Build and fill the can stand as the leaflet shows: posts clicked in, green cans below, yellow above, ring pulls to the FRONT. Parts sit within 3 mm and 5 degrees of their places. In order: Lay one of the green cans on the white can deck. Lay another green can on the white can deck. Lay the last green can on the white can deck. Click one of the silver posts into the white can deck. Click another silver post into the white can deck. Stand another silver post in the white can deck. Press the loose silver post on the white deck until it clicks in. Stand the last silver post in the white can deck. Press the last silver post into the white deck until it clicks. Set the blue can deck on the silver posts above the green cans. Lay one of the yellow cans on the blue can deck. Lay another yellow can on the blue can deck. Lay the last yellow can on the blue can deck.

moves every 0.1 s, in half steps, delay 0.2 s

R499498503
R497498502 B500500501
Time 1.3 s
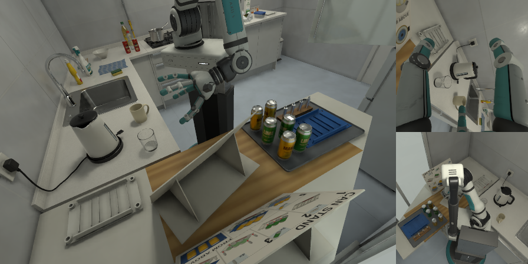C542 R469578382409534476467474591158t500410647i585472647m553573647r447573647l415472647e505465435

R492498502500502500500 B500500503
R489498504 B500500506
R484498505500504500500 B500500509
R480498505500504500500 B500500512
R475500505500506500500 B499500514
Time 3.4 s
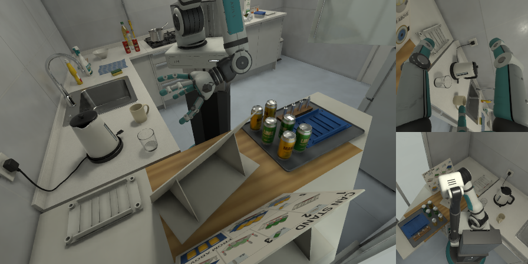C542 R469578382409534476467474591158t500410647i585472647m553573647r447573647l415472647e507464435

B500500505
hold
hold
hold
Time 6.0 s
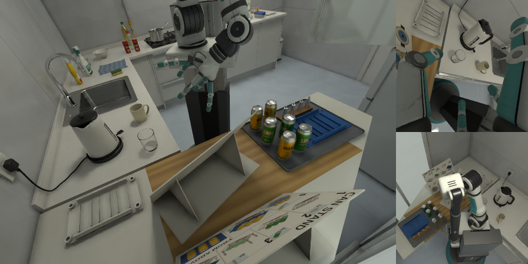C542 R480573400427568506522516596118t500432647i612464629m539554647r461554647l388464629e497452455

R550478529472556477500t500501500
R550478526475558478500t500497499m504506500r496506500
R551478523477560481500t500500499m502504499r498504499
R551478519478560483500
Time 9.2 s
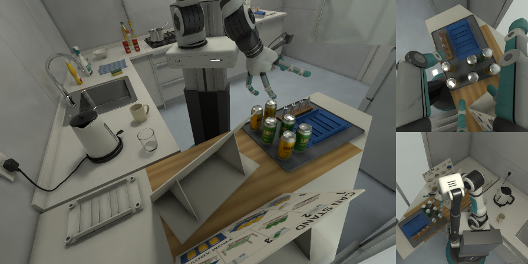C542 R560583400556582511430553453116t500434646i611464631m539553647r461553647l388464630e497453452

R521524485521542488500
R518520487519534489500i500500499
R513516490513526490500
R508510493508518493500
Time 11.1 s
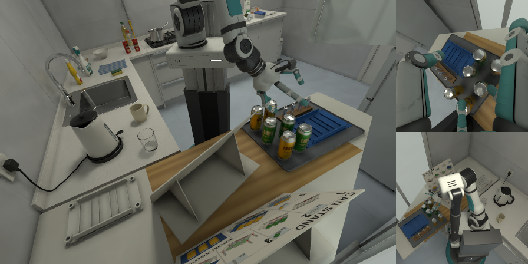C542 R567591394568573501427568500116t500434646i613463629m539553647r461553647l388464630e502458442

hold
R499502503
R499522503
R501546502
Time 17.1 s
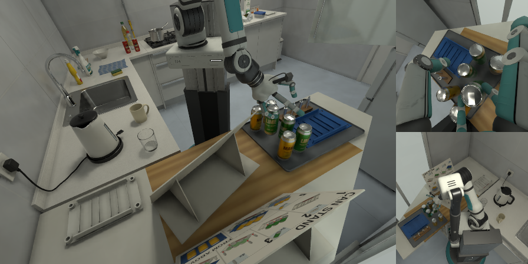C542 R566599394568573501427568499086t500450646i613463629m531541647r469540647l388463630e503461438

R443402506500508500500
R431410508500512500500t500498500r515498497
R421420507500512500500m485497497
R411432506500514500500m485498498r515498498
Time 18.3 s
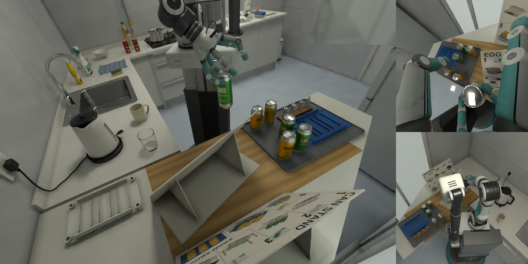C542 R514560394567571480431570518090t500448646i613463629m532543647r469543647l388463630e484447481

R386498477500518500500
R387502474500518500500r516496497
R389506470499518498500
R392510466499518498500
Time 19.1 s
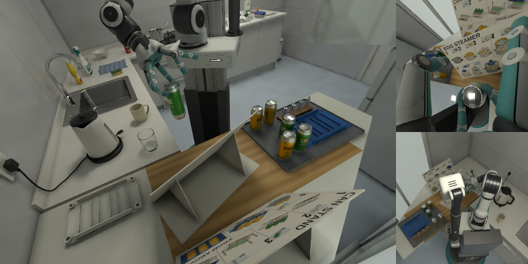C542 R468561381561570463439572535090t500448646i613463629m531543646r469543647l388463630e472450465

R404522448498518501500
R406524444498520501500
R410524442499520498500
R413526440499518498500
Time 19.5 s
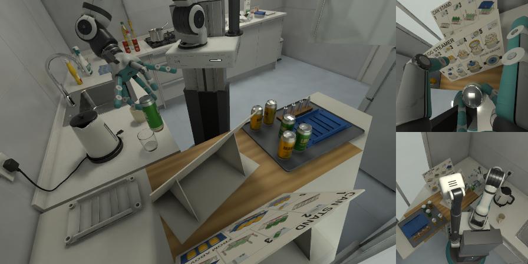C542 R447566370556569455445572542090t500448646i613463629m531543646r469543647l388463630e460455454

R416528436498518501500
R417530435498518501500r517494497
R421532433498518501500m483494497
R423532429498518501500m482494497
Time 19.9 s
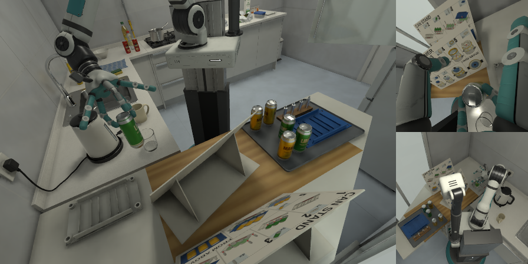C542 R428572356550568447452573549090t500448646i613463629m531543646r469543647l388463630e448464444

R426532425497520499500
R429534423497518499500
R432538424500518500500
R434538423500518500500r518494496
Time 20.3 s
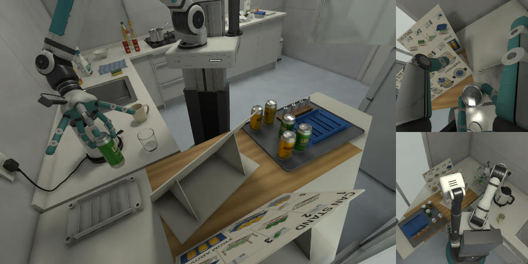C542 R410581338543567440460574554090t500448646i613463629m531543647r469543647l388463630e439476434

R438540423498518501500
R442540425497518499500
R450538434497516499500m482494497r518494497
R461534449498510501500
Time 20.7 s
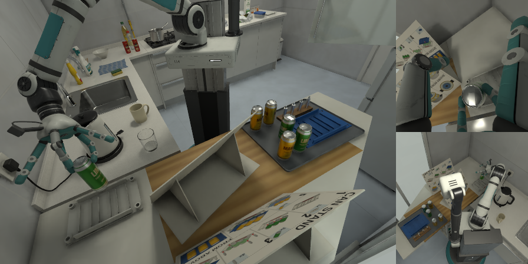C542 R397589323537567436467574559089t500448646i613463629m531543647r469543646l388463630e431492425

R476526468
R489516481
R496506493498502501500
Rm481494497
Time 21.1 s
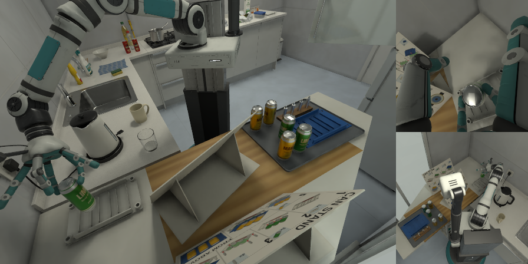C542 R389596313534567434470574560089t500448646i613463629m531543647r469543646l388463630e428504421

hold
hold
hold
hold
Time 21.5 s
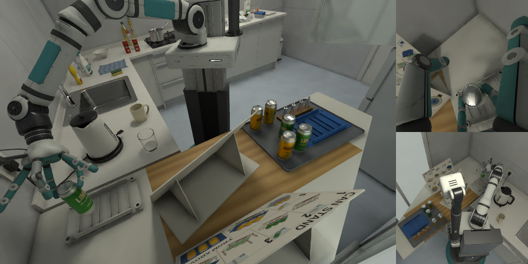C542 R389597313533566433471575560089t500448646i613463629m531543647r469543646l388463630e428504421

R480512493501502502500
R459530485t500498500m482495497r518495497
R453548484
R461552486500502500500r518496497
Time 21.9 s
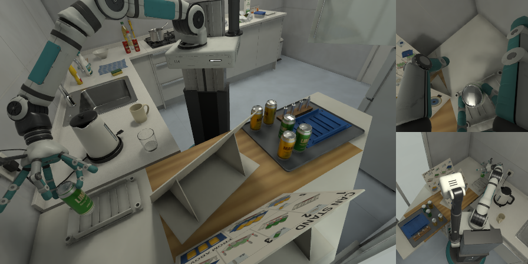C542 R386599312532567433471574560089t500448646i613463629m531543647r469542646l388463630e426511419

R474548492
R487538498m482496497
R494526506
R496516514
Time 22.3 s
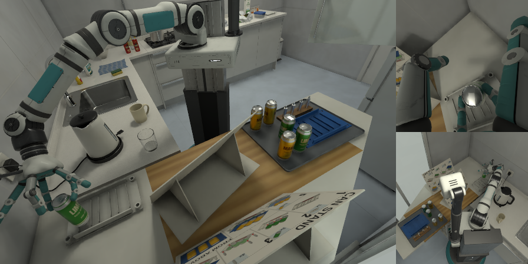C542 R378611308532567433471574561090t500446646i613463629m531543647r469543646l388463630e423527418

R491508528503500501500m483496497r517497497
R485504541504500502500
R480514549506500503500m483497497r517497498
R479522552512500505500t500499500m483498497r516498498
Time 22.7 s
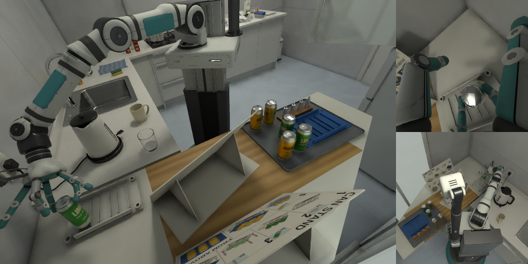C542 R376613312532568434471574561090t500446646i613463629m531542647r469542646l388463630e421526420

R483532550515500510500m484499498r516499498
R488540539515500514500m484500498r516500498
R499548522515500517500m485501498
R506552503513500518500m485501498r515501498
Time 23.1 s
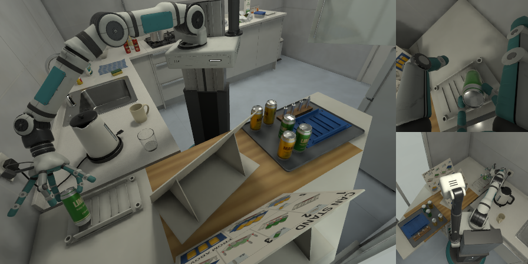C542 R371619323527574439467567567090t500445646i613463629m531542646r468542646l388463630e420523422

R513550490509502520500m485501498
R515544486508502518500
R513540490505502513500m486500499r515499499
R505534497503500510500
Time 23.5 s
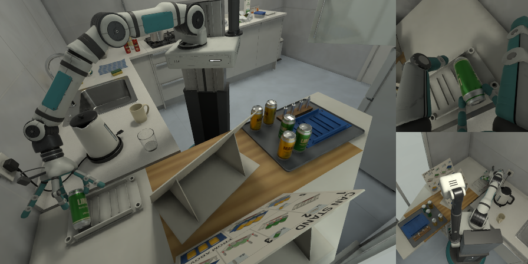C542 R372630323517582446460556572093t500445646i613463629m531544646r468545646l388463630e423525418

R504526502
R502518503
R500512504m486498498r514497498
R499506505m486497498
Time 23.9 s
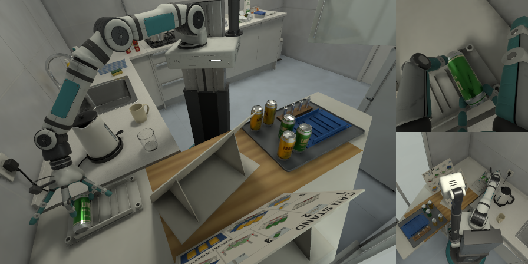C542 R373637322512584447457552573095t500445646i613463629m532547647r469547647l388463630e424529417

R501504506r513497498
hold
Rm486498499r512498499
Rr511499499
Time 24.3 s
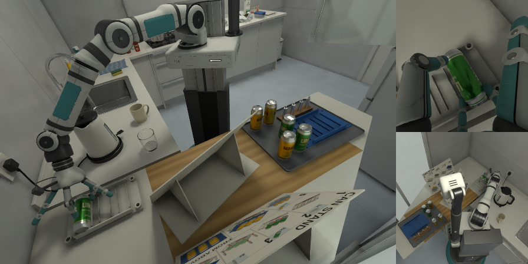C542 R373639323512584448456552573093t500445646i613463629m533544647r470544646l388463630e423529417

hold
Rr510499499
R502500503r510499500
R501500506m486499498
R501500509r509500500
hold
R501500506t500499500m486501498r508502499
Rt500496500m488504499r507504499
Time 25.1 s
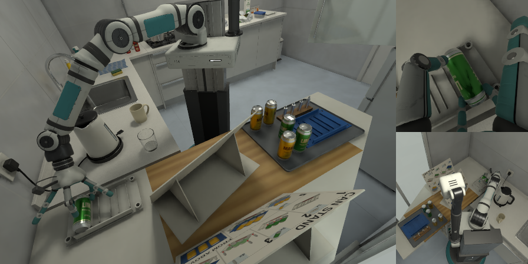C542 R372639323512584447456552573092t500445646i613463629m532544646r469543647l388463630e423529418

Rm489504499r506505499
R504500502m489505500r506505500
Rt500499500m490504500r505505500
Rm490504500r505505500
Rm491504499r504505500
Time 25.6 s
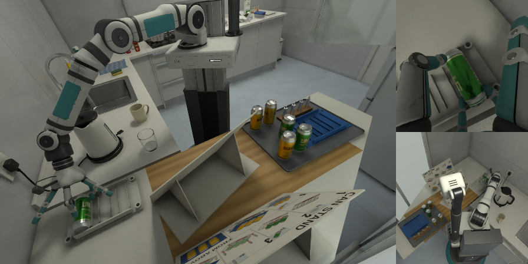C542 R372639323512584447456552573097t500441646i613463629m532546646r468546647l388463630e423529418

Rt500497500m493506500r502507500
Rm494507500r501507500
Rm495507500r501506500
Rm496505499r501504499
Rr500503499
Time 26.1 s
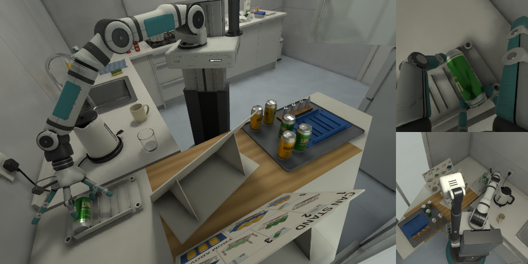C542 R372639323512584447456552573106t500439646i613463629m533551647r467552647l388463630e423529418

Rm497503499
R504500502r499503500
Rm497502500r498502500
R504498502m498502500
R504496502m498501500r498501500
Rm498500500r497501500
R503494501m499500500r497500500
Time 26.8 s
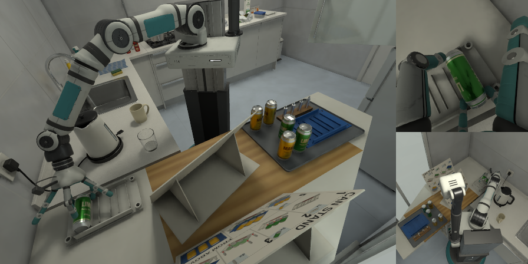C542 R372639323512584448456552573107t500439646i613463629m533553646r466552646l388463630e423529418

R503494501m499499500r498498500
R503494501m500499500
Rm500498500r500498500
Rm500498500
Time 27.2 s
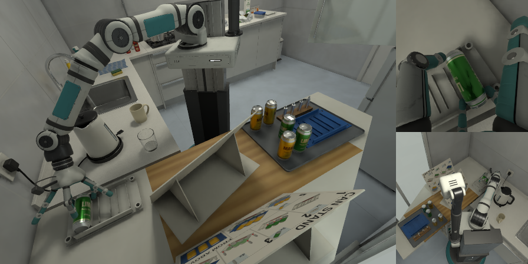C542 R373638323512584448457552573108t500439646i613463629m534553646r463552646l388463630e423529418

Rm501497500
hold
hold
Rm501499500
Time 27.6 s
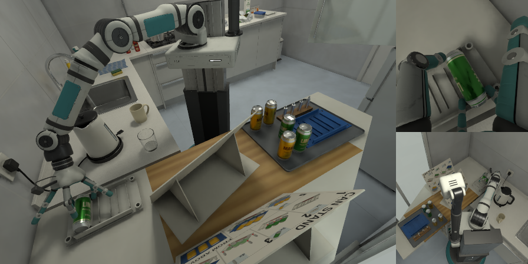C542 R373638323512584448457552573107t500439646i613463629m535551646r464550646l388463630e423528418

hold
R504496502
hold
R503496501
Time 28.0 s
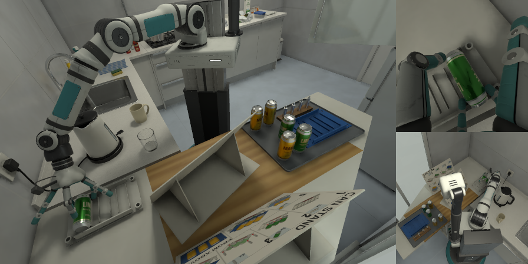C542 R373638323512584448457552574107t500439646i613463629m536549646r464550646l388463630e423528418

R503498501
hold
R502494503
R502472503
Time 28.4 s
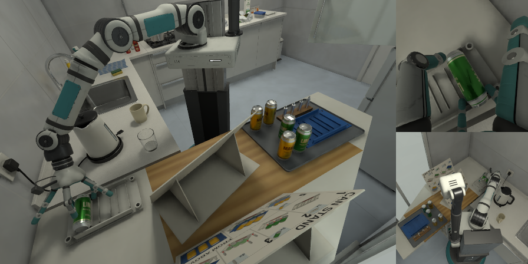C542 R373638322512584448457552574107t500439646i613463629m536549646r464550646l388463630e424528417

R504450502t500498500m501502500r499501500
R520436507t500495500m502504500r498503500
R541436515500498500500
R567436523499494498500t500497500m502503500
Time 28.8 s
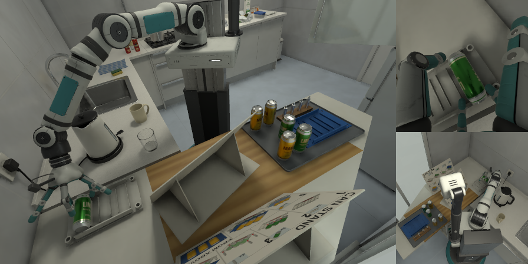C542 R374631323512584447457552573108t500438646i613463629m537550646r463551646l388463630e425519418

R587440530501492497500r499501500
R597444531500490496500
R598446533500488496500
R597448534500488496500
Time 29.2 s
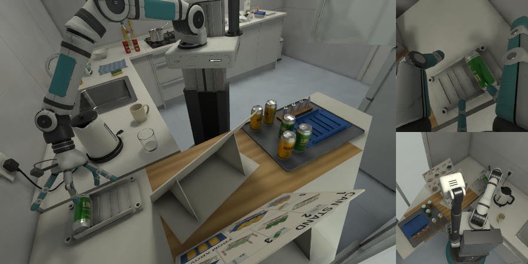C542 R389619328515584448454553572115t500434646i613463629m539553647r462553646l388463630e432498421

R598450533500488496500
R598452533500488496500
R600452532500488496500
R599452534500490496500
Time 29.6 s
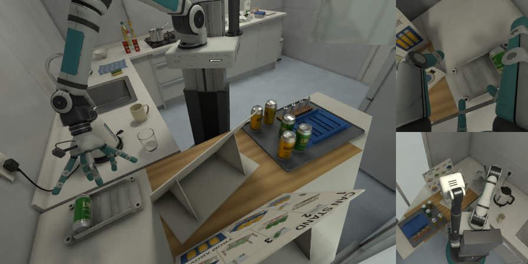C542 R409608335521583448450555567115t500434646i613463629m539553647r462553646l388463630e441482425

R599454534500488496500
R599454534501488495500
R598456533501490495500
R601458533500490496500
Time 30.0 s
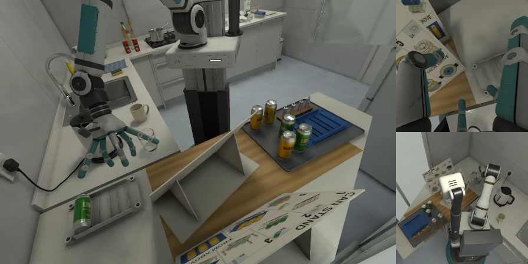C542 R433597343528582450446556563115t500434646i613463629m539553647r461553646l388463630e452470432

R601458533500488496500
R599458534500488496500
R599460534500488496500
R600462536500490496500
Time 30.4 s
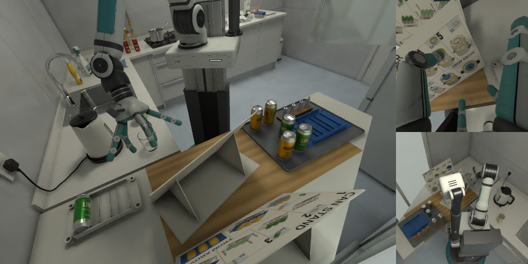C542 R452589349533581452443558559115t500434646i613463629m539553647r461553646l388463630e463461440

R600462536500490496500
R600464536500488496500
R601466533500488496500
R601466533500488496500
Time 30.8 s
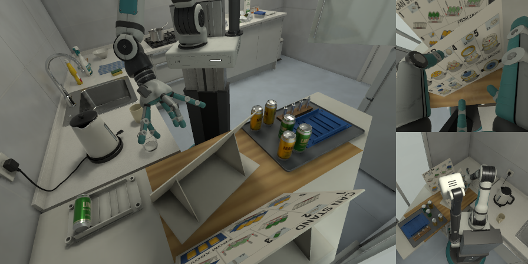C542 R477581357539580455440559554115t500434646i613463629m539553647r461553646l388463630e473454449

R600466536500490496500
R601468538500490496500
R603472537500488496500
R602474535500488496500
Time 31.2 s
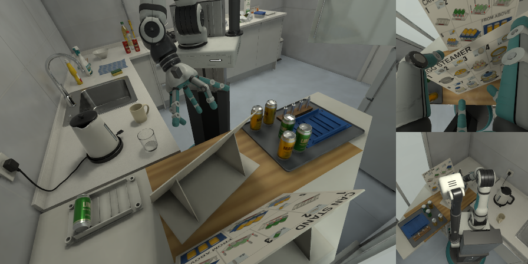C542 R499574364544579458437561549115t500434646i613463629m539553647r461553646l388463630e481450460

R602476535500488496500
R602478535499488494500
R603480537499488494500
R603484537500488496500
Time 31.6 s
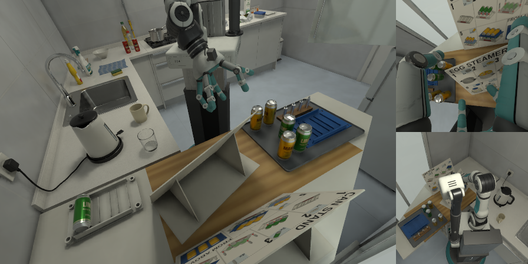C542 R519570371549578461435562544115t500434646i613463629m539553647r461553646l388463630e485448468

R603488537500488496500
R603494537500488496500
R603498537500488496500
R605506536499488494500
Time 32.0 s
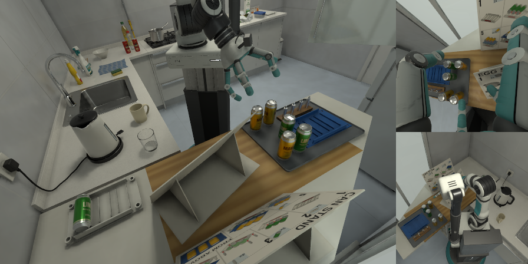C542 R545567379554577466433564537115t500434646i613463629m539553647r461553646l388463630e488448471

R604514534499488494500
R598526533500488496500
R595538532500490496500
R587556530500490496500
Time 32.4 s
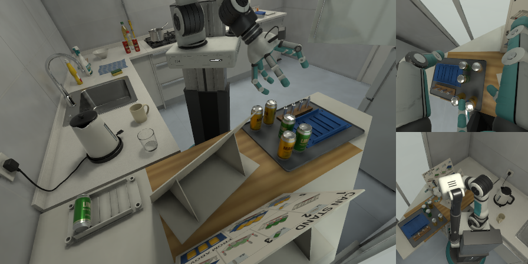C542 R565569386559575470432566532115t500434646i613463629m539553647r461553646l388463630e494449466

R573572524500490496500
R552584518
R535586512
R518576508
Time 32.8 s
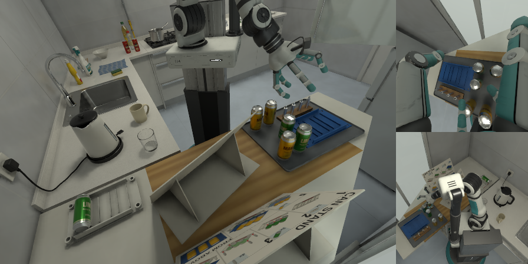C542 R583582392562574474432568528115t500434646i613463629m539553647r461553646l388463630e507455454

R506558503499500498500
R501536502
R499518503
R499506503
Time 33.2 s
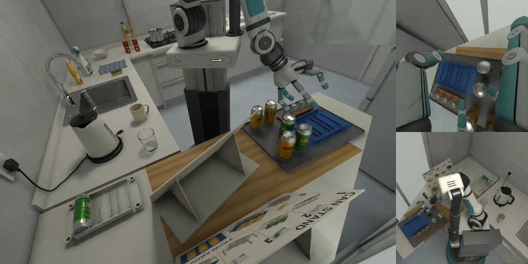C542 R587597393563573474432568527115t500434646i613463629m539553647r461553646l388463630e516462445

hold
hold
hold
R497498502
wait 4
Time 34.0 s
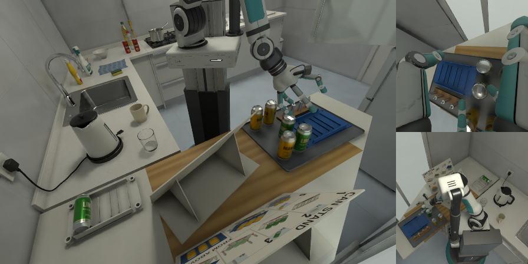C542 R587599394563573474432568527115t500434646i613463629m539553647r461553646l388463630e517462444

hold
R497500502
hold
R497498502
hold
R497498502
R497502502
R498522501
R500544500500498500500
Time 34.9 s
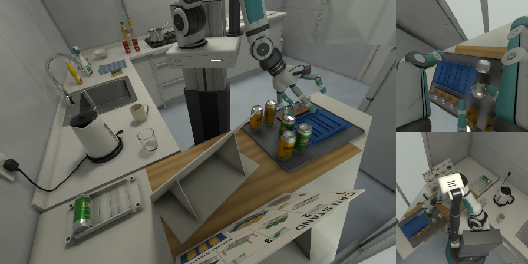C542 R586599394563573474432568527115t500434646i613463629m539553647r461553646l388463630e517462444

R500556500
R499554498t500503500m499498500r501498500
R498548501m499499500r501499500
R497542502t500506500i498501501m497496500r503496500l502501502
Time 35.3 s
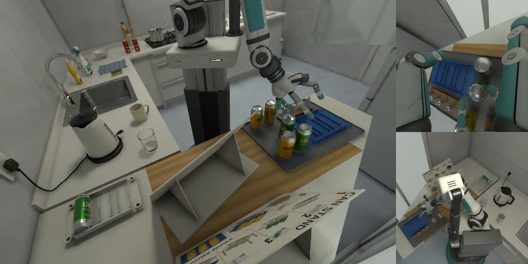C542 R587609393563573475432568527115t500434646i613463629m539553647r461553646l388463630e522469437

R497530502t500502500i499500500m498498500r502498500l499500499
R498516501i499500500m498498500r502498500l500500499
R499506503t500504500i498501502m497496500r503496500l502501502
Rt500499500i501500499m500499500r499500500l499500499
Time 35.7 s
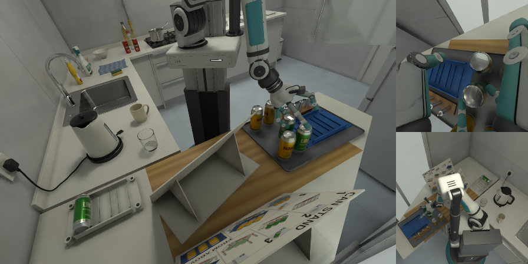C542 R586617393563573475432568527108t500439646i611464630m537551646r464550646l388464630e526474433

Rt500499500i501500500m501500500r499501500
Rt500499500i502499499m500500501r499500500
Rt500501500m499500500r501499500
Rm499499500
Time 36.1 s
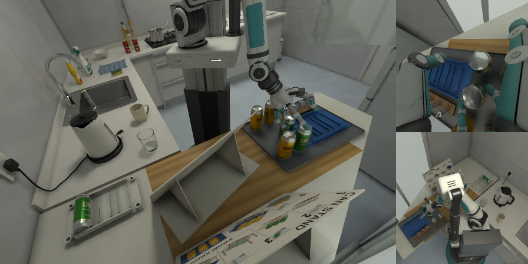C542 R586618393563573475432568527106t500438647i613463629m536549647r464550646l388464630e526475433

hold
Rt500505500i499500500m498497500r503497500l502500502
Rt500501500i501500499m499499500r501499500l500499500
Rt500501500m499499500r501499500l500499500
Rt500501500m499499500l499500499
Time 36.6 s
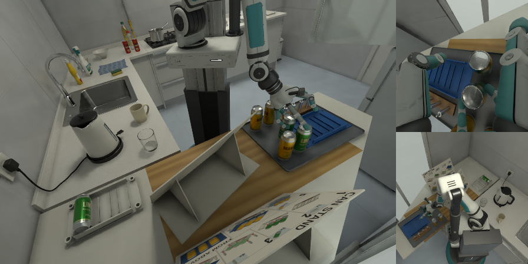C542 R586618393563573475432568527101t500442647i611464631m535548647r466547646l388464629e526475433

Rr501498500
Rt500501500r501499500
Rt500504500i501500499m498497500r502496500l502501502
Rt500507499i498501502m496494499r504494499l506502505
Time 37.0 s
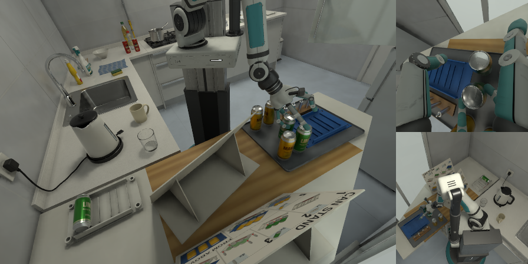C542 R586618393563573475432568527099t500443647i611464631m534547647r466546646l387463629e526475433

Rt500509499i494502505m495493499r505494499
Rt500499500i503499497m499499500r501500500l498499498
Rt500500501m499500500r501500500
Rt500498501m497499501r502500501
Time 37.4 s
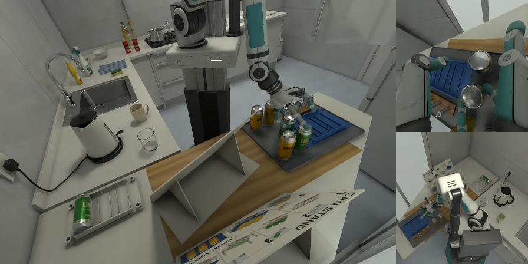C542 R586618393563573475432568527089t500450646i607465634m533544646r468543646l392465633e526475433

Rt500502500m498500500r501500500
Rm498499500r502499500l500501500
Rt500505499i496501503m496496499r504496499l504501503
Rt500508499i494502505m494493499r506493499l506502505
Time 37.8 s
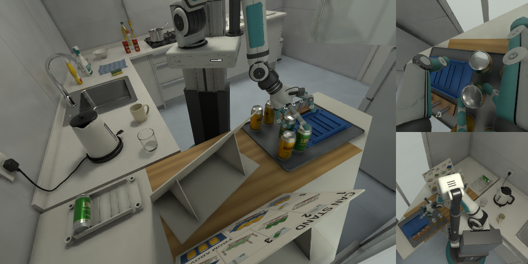C542 R586618393563573475432568527090t500450646i612464630m533544647r468543646l388464630e526475433

Rt500508499i494502505l506502505
Rt500507499i494502505m493492499r507492499l506502505
Rt500495501i505498496m496498500r503500500l495499496
Rt500493501m495499500l494498495
Rr504501500
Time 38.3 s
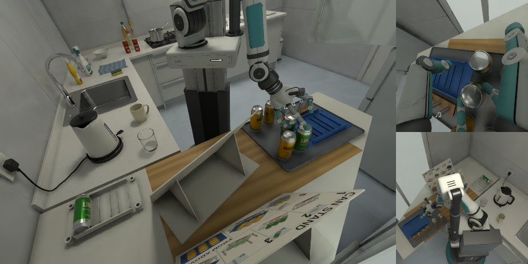C542 R587618393563573475432568527080t500458645i606466635m533540647r468539646l394466635e526475433

Rm494499499r505500500
Rm494499499r506499500
Rm493498499r507499500
hold
